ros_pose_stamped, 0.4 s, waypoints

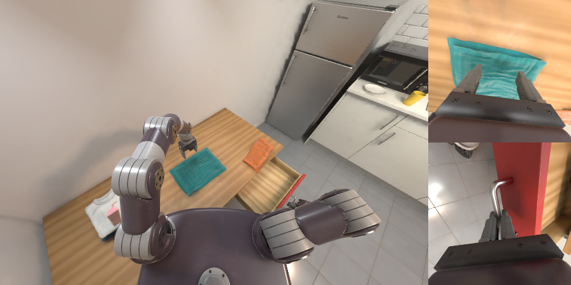R 255 -479 714, 40 36 -84, 62 57 54, 12. L 523 151 909, -1 0 -100, 64 -77 -1, 75. Base. Head 0 52. Camera 19 -4 1660, 61 0 -79, 0 -100 0
right_pose: {position: {x: 0.2548, y: -0.4795, z: 0.7142}, orientation: {x: 0.386, y: 0.878, z: 0.258, w: 0.116}}
right_gripper: {position: 0.0118}
left_pose: {position: {x: 0.5231, y: 0.1511, z: 0.9090}, orientation: {x: -0.939, y: -0.343, z: 0.003, w: 0.002}}
left_gripper: {position: 0.0751}
base: {forward: 0.0000, left: 0.0000, turn_left: 0.000}
head: {pan: -0.001, tilt: 0.906}

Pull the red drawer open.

right_pose: {position: {x: 0.2458, y: -0.4856, z: 0.7151}, orientation: {x: 0.394, y: 0.875, z: 0.258, w: 0.113}}
right_gripper: {position: 0.0000}
left_pose: {position: {x: 0.5223, y: 0.1511, z: 0.9095}, orientation: {x: -0.939, y: -0.343, z: 0.003, w: 0.002}}
base: {forward: -0.0001, left: -0.0002, turn_left: 0.000}
